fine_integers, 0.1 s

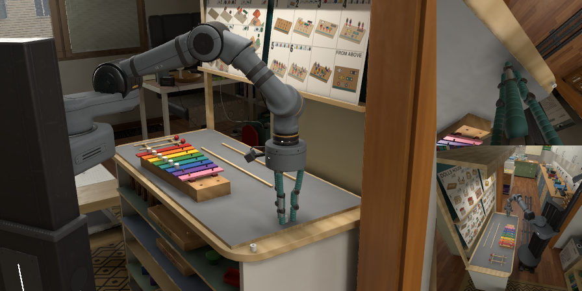R 241 -523 25, -1 0 -100, -57 -82 0, 24. Base. Camera -839 -883 586, 85 43 -31, 44 -90 -4
24096,-52258,2482,29972,-9358,-166,2357,0,0,0

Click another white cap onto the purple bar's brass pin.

24103,-52258,2495,29971,-9347,-164,758,-1,-4,1
